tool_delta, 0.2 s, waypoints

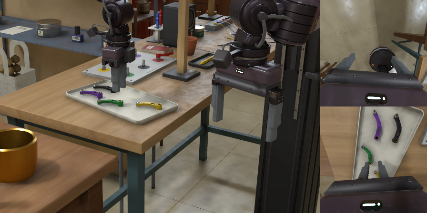R -107 517 1424, 0 100 0, 40 0 92, 26. L 160 396 893, 0 100 0, -71 0 70, 110. Base. Camera 578, 1 38 93, 100 -2 0

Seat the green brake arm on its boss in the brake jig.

R490488511500500506500 L500500500500500500500
